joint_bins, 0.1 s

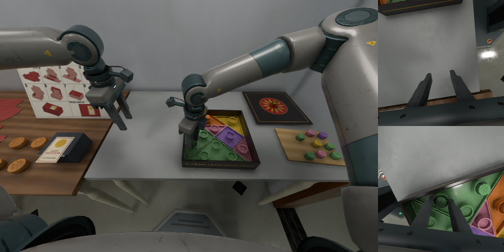R joints 108 13 -108 121 -82 70 38, 440 12 830, 0 0 -100, 90 -43 0, 40. L joints 117 57 -104 130 -73 88 -18, 451 276 931, 0 0 -100, -100 -3 0, 49. Torso joints 566. Base. Camera 133 7 1288, 66 5 -75, 7 -100 0

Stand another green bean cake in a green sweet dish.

130 130 129 129 130 129 127 79 128 128 128 128 128 128 128 98 128 128 128 128
